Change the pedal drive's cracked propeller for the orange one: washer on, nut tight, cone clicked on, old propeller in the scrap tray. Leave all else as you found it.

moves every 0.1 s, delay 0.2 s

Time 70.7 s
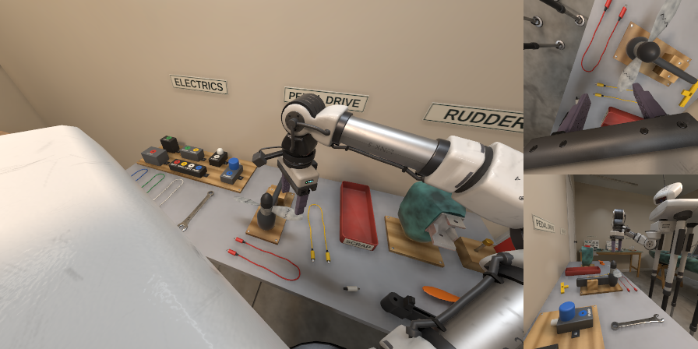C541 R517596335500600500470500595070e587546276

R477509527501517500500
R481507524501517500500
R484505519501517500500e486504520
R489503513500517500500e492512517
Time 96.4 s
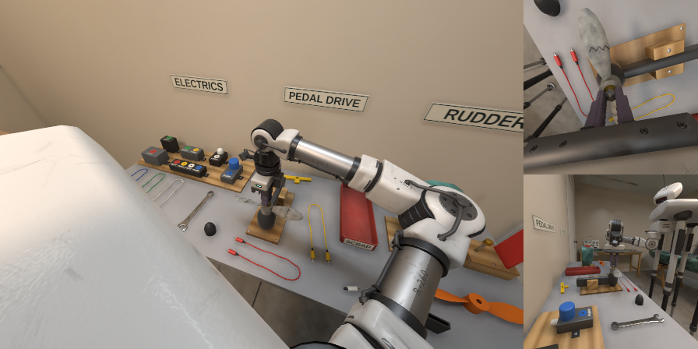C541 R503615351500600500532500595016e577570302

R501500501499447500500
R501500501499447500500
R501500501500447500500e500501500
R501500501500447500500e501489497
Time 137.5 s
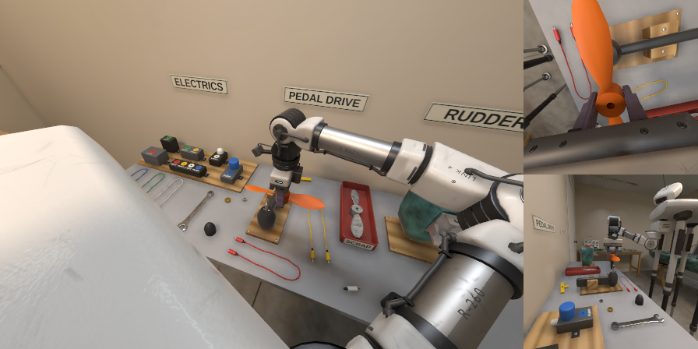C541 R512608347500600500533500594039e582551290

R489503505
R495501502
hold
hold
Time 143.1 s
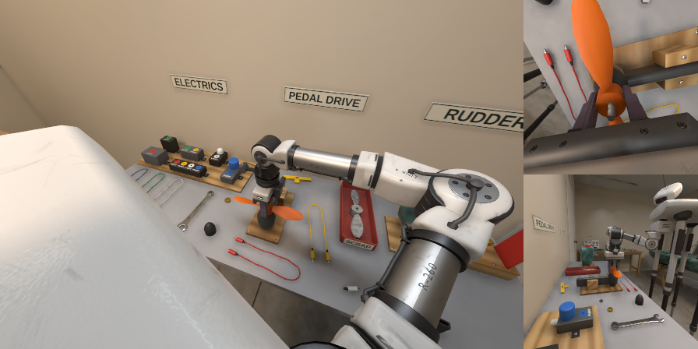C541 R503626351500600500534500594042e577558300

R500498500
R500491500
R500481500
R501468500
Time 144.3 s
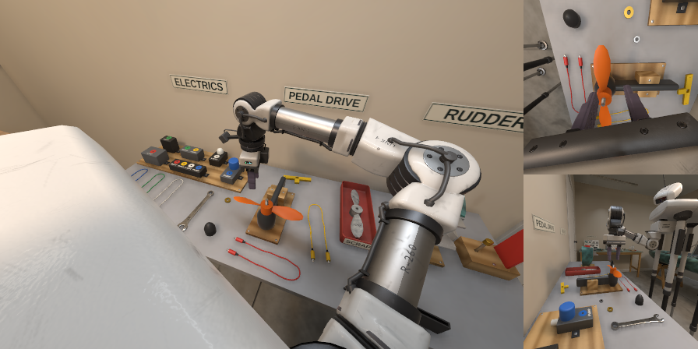C541 R490602362500600500511500599042e565550307

R467524529501485500500
R470532526501485500500
R474537523501485500500
R478542520501485501500
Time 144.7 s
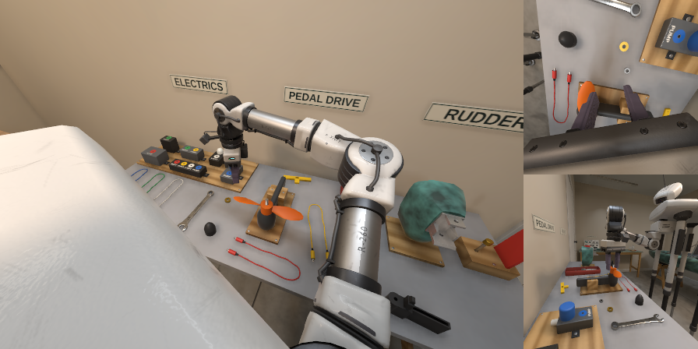C541 R475610374500600500489500599042e549556319

R482544516500486501500
R487544512500486500500
R491541508501485500500
R494534505501485500500
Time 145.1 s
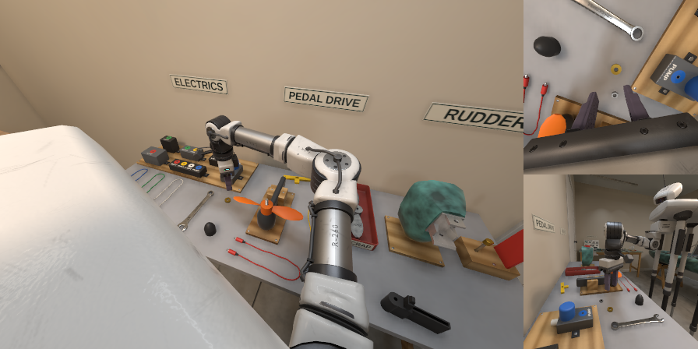C541 R465628382500600499467501595042e537566326

R496526504500486500500
R498517502500486500500
R499510501500487501500
R500504500500492501500
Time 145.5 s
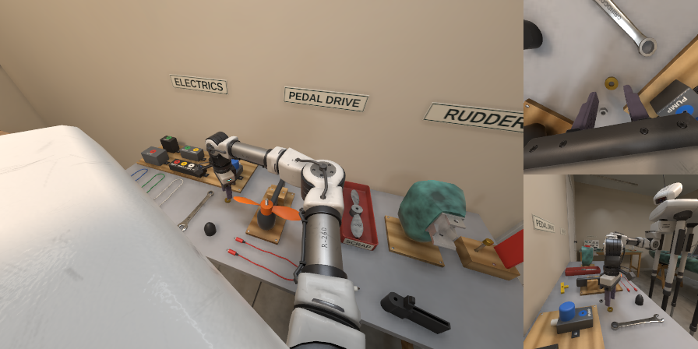C541 R463642384500600499447501585042e533575328

hold
hold
R499504500
R499509499
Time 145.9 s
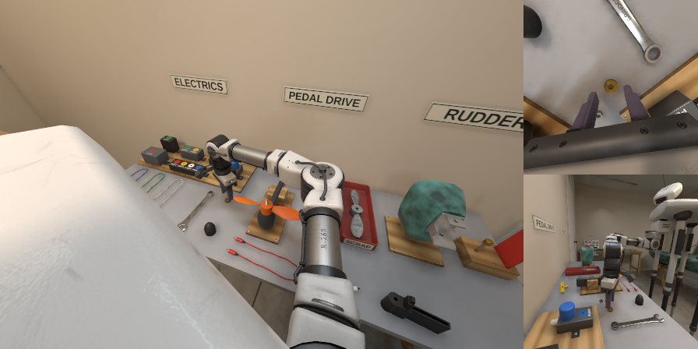C541 R463644385500600500439500579042e533576328

R499514499
R500517500
R500513500
R500507500500500500477
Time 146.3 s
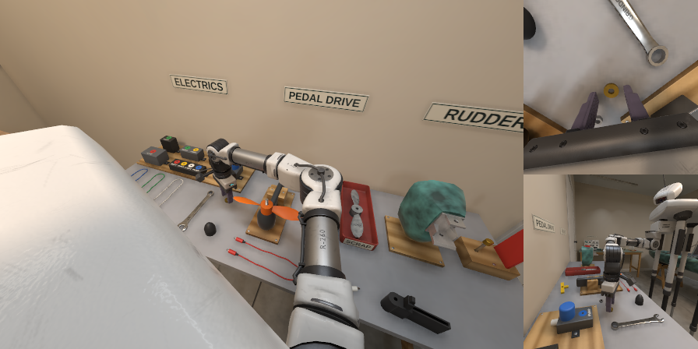C541 R462648384500600500439500579042e533578328

R500503500
R500502500
hold
hold
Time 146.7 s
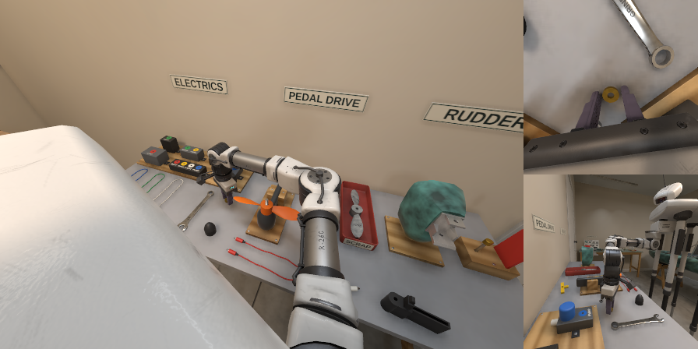C541 R462651385500600500439500579027e533580329

hold
R500502499500500499495
hold
hold
R500497500
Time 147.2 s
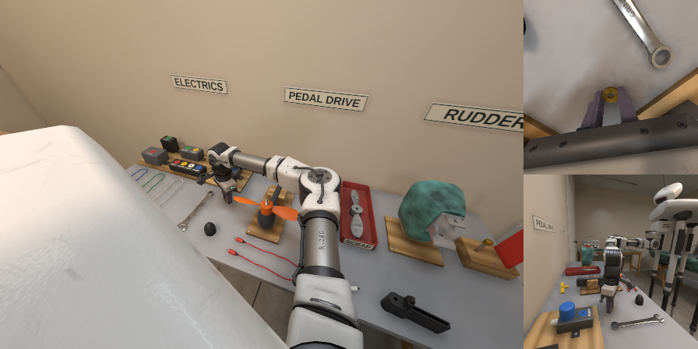C541 R462651385500600500439500580023e533580329

R500489499499499500500
R501474499
R504461497500499500500
R508453494
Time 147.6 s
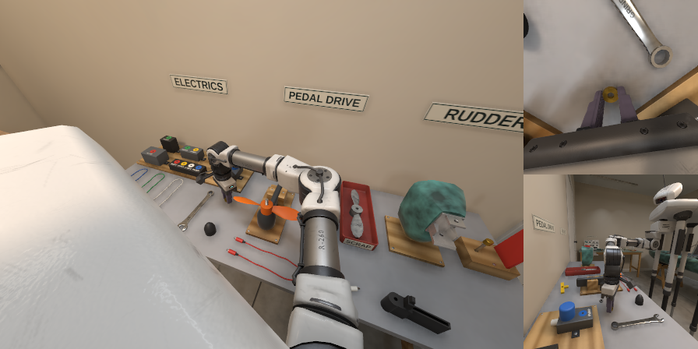C541 R462649384500600500439500579023e533579328

R513451489500499500500
R520454483
R525458479500499500500
R529464475
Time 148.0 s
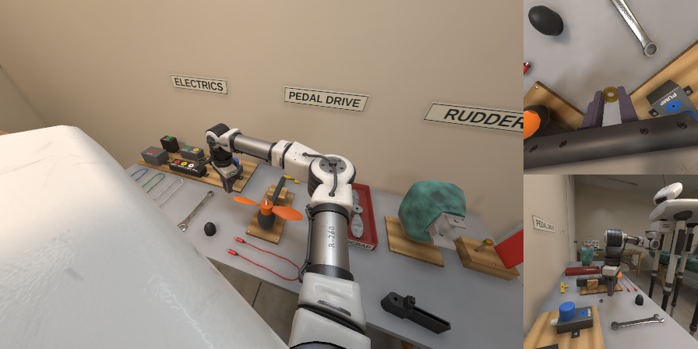C541 R466630381500600500438500578023e538569326

R533470472499499500500
R537477469
R539482468
R538489468499499500500
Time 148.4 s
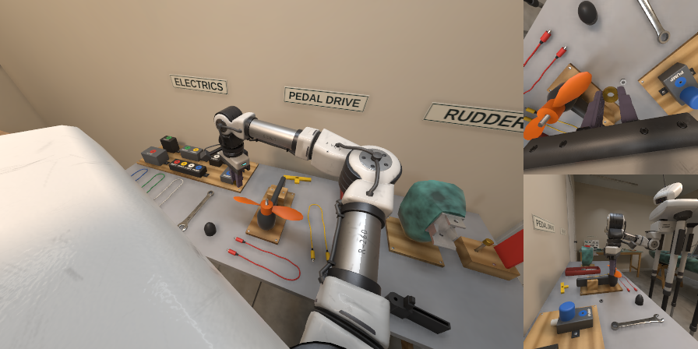C541 R478614371500600501437499577023e553559318

R536495470
R530501474
R523505480499499500500
R515506487
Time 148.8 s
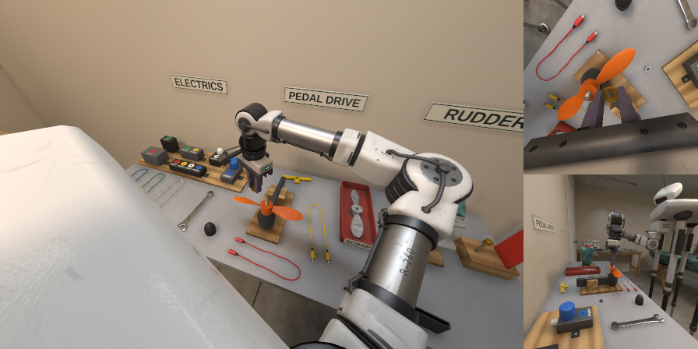C541 R495608358500600501436499577023e569556306

R508505493
R503503497
hold
hold
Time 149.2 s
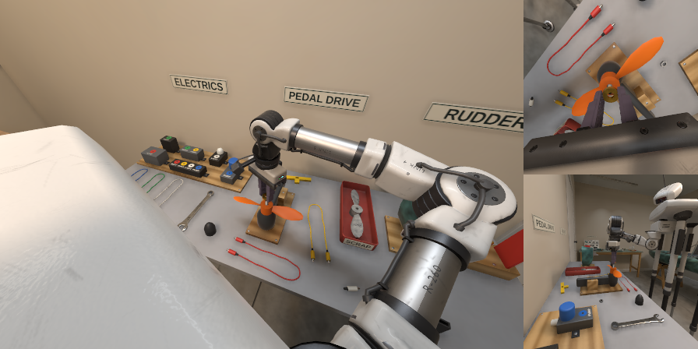C541 R502610351500600500435500576023e576557299

hold
R500501500
R500502500
R500504500
R500504500
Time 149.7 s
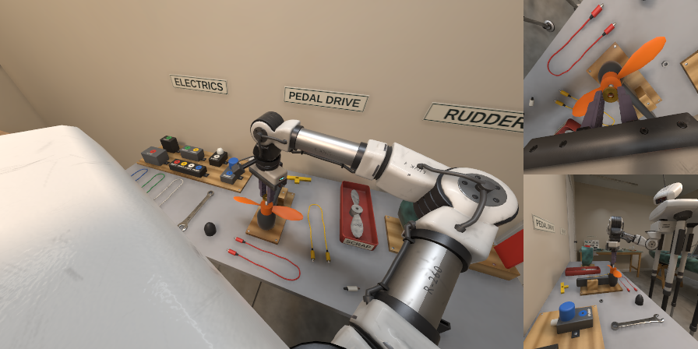C541 R502611351500600500435500576023e577558299

R500505500
R500505500
R500505500
R500505500
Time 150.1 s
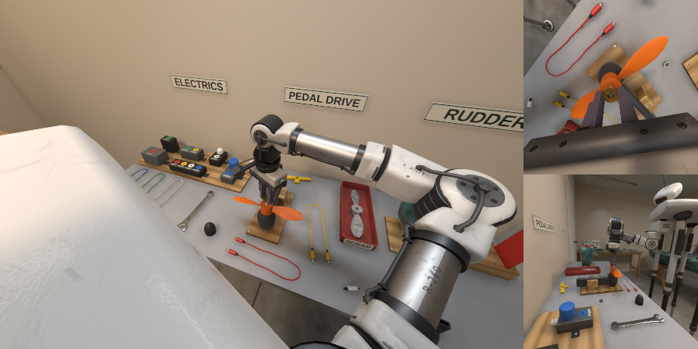C541 R502613351500600500435500576023e577558299

R500505500
R500505500
R500505500
R500505500
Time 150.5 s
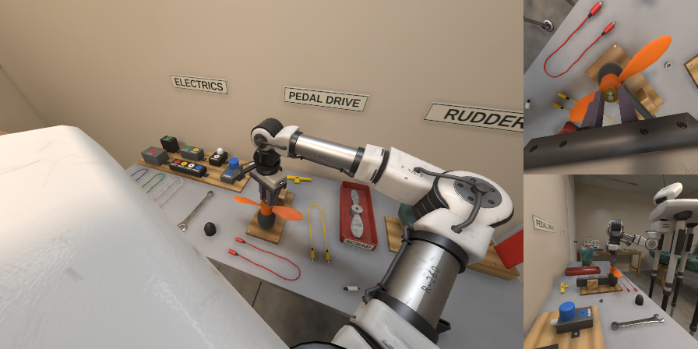C541 R502615351500600500435500576023e577559300

R500504500
R500504500
R500503500500500500513
R500502500
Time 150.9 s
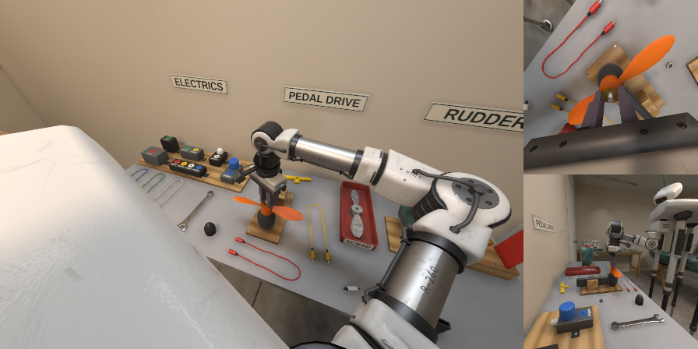C541 R502617351500600500435500576023e577560300

hold
hold
hold
hold
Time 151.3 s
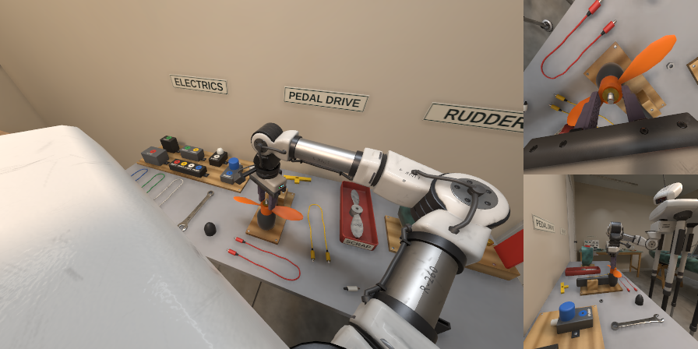C541 R502618351500600500435500576036e577561300

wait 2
R500487500
R499475501500499500496
R496472506500498500500
R492478514500497500500
R484493526500496500500
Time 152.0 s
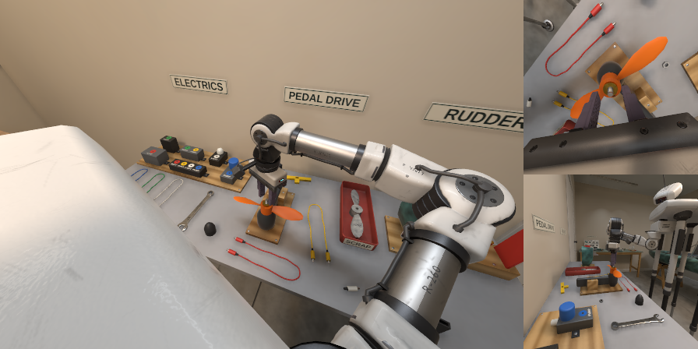C541 R502611352500600500434500575036e577558300

R477509535500495499500
R475523538501495500500
R476532537501496500500
R479539534501496500500
